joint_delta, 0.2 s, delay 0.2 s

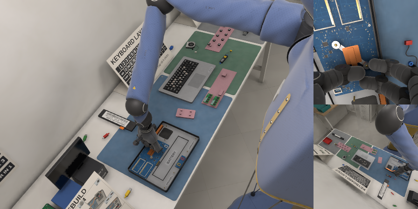R joints 95 13 -132 104 -53 -8 -154, 663 -40 23, 5 -7 -100, 88 -47 8, 0, tips 0 -13 158, 15 14 161, -15 0 155. Torso joints 817. Base. Camera 207 581 1239, 33 -55 -77, -92 -35 -14

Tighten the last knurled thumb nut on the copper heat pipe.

R449531574474432505747500t500516490i500481490m500496498 T503
